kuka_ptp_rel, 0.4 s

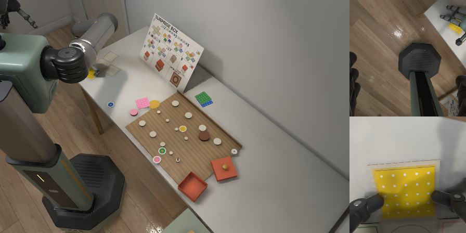R joints 82 12 -117 79 -60 -1 96, 522 -59 9, -2 1 -100, 47 88 0, 58, tips 0 -39 134, 23 91 138, 0 37 136, -23 91 138. L joints 131 39 -108 118 -84 32 -105, 448 185 396, 0 0 -100, 0 -100 0, 126, tips 0 76 145, 23 -74 147, 0 -74 147, -23 -74 147. Torso joints 807. Base. Camera -633 -683 1252, 57 5 -82, 9 -100 1

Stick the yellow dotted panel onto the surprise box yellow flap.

R: PTP_REL {A1 0.50, A2 -0.10, A3 0.20, A4 0.48, A5 -0.88, A6 -0.02, A7 0.55}
R: GRIP(60.1)
R: SET_thumb({thumb_x 0.0, thumb_y -2.1, thumb_z 0.1})
R: SET_middle({middle_x 0.0, middle_y 3.7, middle_z 3.1})
L: PTP_REL {A1 0.09, A2 0.13, A3 0.12, A4 0.34, A5 0.00, A6 0.02, A7 0.25}
